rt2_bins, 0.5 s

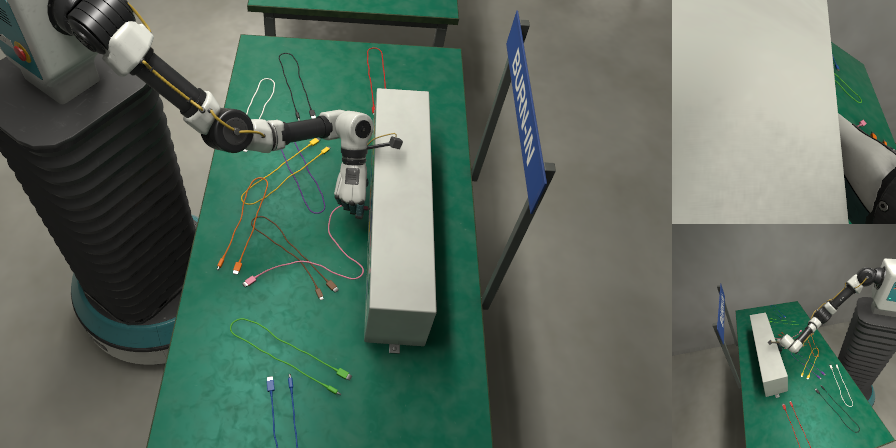R 285 -645 39, 7 -12 -99, -88 -47 0, 0, tips 17 36 105, 19 54 108, 7 45 63, -10 43 56, -22 42 51. Base. Camera -531 -1156 1344, 47 34 -82, 62 -79 3

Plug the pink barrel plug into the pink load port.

0 128 129 128 129 130 128 233 128 119 132 125 143 131 128 127 133 128 127 131 128 127 130 128 128 128
